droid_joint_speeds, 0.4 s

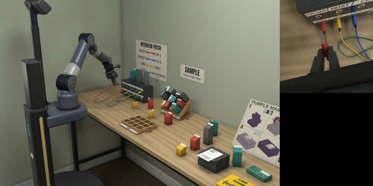R joints -27 51 73 -12 38 31, 608 248 119, 35 4 -94, 8 -100 -1, 12. Torso joints 533. Base. Camera -782 -1911 884, 58 75 -31, 79 -61 -1

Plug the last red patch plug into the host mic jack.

[0.17, -0.01, -0.02, -0.01, 0.03, 0.00, 1.00, 0.000, 0.000, 0.000, 0.000]
